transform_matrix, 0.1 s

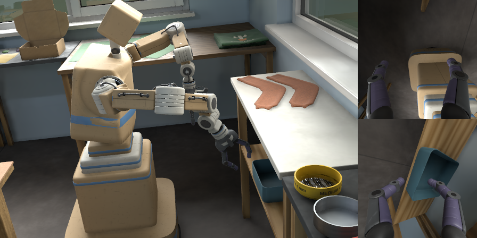R 542 -283 126, 50 8 -86, 81 30 50, 51, tips 0 -37 146, 0 31 147. L 379 154 147, 0 0 -100, 0 -100 0, 126, tips 0 75 146, 0 -74 147. Base. Camera 325 -1667 922, -1 92 -40, 99 -4 -10
right matrix: -0.302 0.811 0.500 0.542 0.950 0.302 0.084 -0.283 -0.083 0.501 -0.862 0.126; gripper: 0.051; thumb: 0.000 -0.037 0.146; index: 0.000 0.031 0.147
left matrix: 1.000 0.001 -0.002 0.379 0.001 -1.000 0.001 0.154 -0.002 -0.001 -1.000 0.147; gripper: 0.126; thumb: 0.000 0.075 0.146; index: 0.000 -0.074 0.147
base: 0.000 0.000 0.000

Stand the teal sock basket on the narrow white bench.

right matrix: -0.102 0.809 0.579 0.555 0.994 0.101 0.034 -0.289 -0.031 0.580 -0.814 0.105; gripper: 0.038; thumb: 0.000 -0.031 0.145; index: 0.000 0.019 0.144
left matrix: 1.000 0.001 -0.001 0.379 0.001 -1.000 0.000 0.154 -0.001 0.000 -1.000 0.147
